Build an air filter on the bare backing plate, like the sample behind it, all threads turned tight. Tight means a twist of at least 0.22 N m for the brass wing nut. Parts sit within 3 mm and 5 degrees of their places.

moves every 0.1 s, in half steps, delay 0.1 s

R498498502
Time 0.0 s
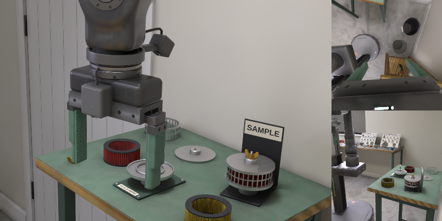C519 R487577405500600500583500444110e406496444

B505500500
B518500500
B534500500
B546500501
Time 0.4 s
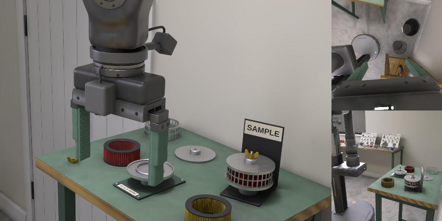C519 R489577408500600500583500444110e408496447

B549500501
B543500500
B530500500
hold
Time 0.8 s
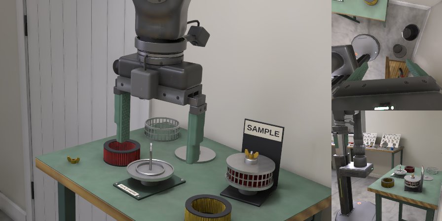C519 R501577426500600500583500444110e419496463

hold
hold
hold
hold
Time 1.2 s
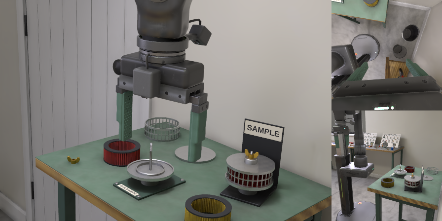C519 R501577426500600500583500444110e421496465

hold
hold
hold
R496504520
R493510542
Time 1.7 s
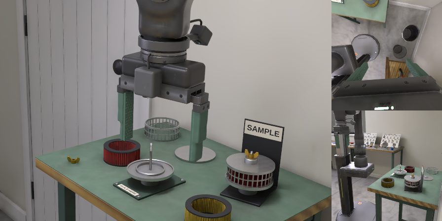C519 R501577426500600500583500444110e421496465

R488516572
R484522594
R481526606
R481528608
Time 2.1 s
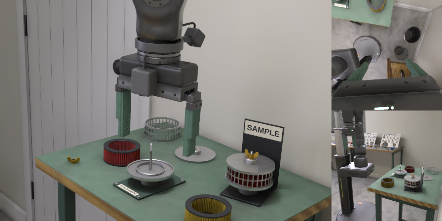C519 R499581440500600500583500444110e416495469

R483530608
R483528608
R483528608
R483530606
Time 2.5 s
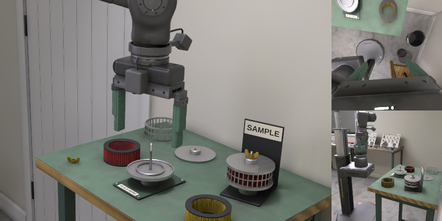C519 R496587463500600499583500444110e410494473

R483530606
R481530606
R483532608
R483532606
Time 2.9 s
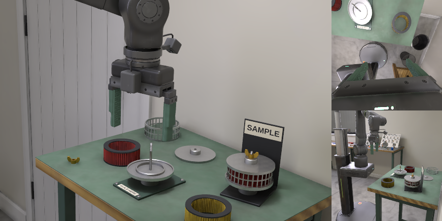C519 R492594486500600499583500444110e410494475

R483532606
R483534606
R483534606
R485534606
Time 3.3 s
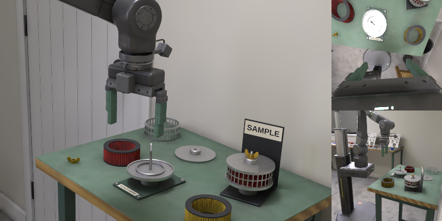C519 R488601509500600499583500444110e414495481

R485536606
R485538606
R486538604
R484538604
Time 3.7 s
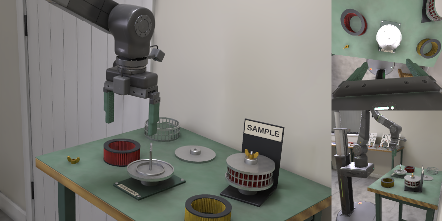C519 R485609532500600499583500444110e420497492

R486540602
R486544602
R486548600
R486550596
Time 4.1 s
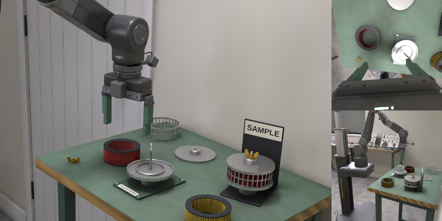C519 R482618554500600499583500444110e426503507

R486550582
R488548568
R493540544
R497530522
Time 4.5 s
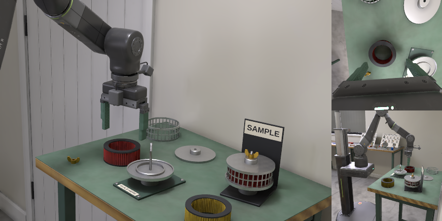C519 R479629572500600499583500444110e429510522

R498518508
R498508502
hold
R500500498
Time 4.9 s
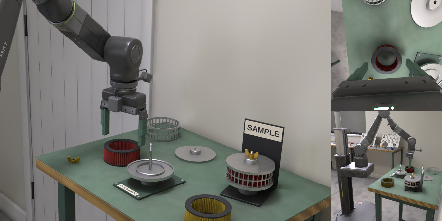C519 R478634576500600500583500444110e430513526

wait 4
R498498498
R498498496
hold
hold
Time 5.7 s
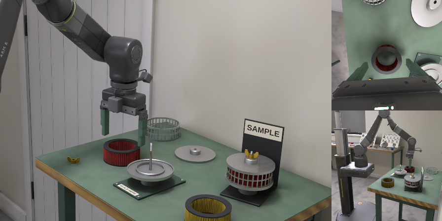C519 R478634576500600500583500444110e430513526

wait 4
R498500498
R496504498
R496506498
R496508498
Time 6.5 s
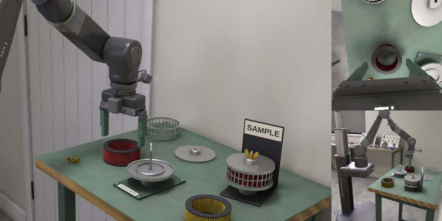C519 R478635575500600500583500444110e430513526

R498508498
R498510498
R498510498
R498508498
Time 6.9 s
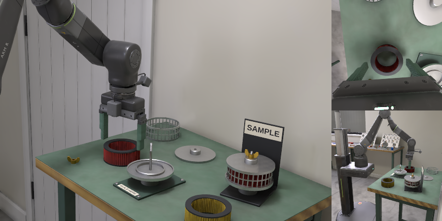C519 R477637575500600500583500444110e431514527

R500508498
R500508498
R500510500
R498510500
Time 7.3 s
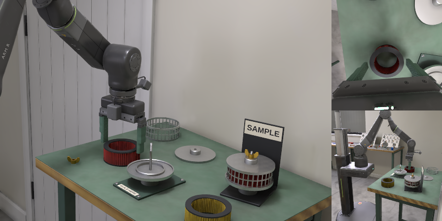C519 R478639575500600500583500444110e431515528

R498510498
R498508498
R500508498
R500508498
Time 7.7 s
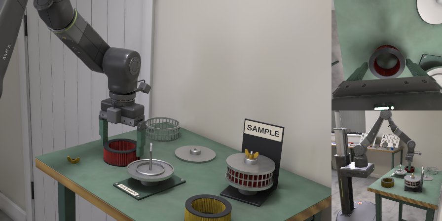C519 R477641575500600500583500444110e432516529

R500506498
hold
hold
R498498498500500500482
hold
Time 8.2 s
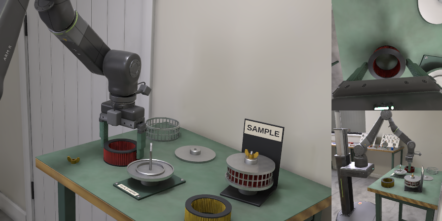C519 R478643575500600500583500444110e433517530

hold
hold
hold
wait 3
R500482498
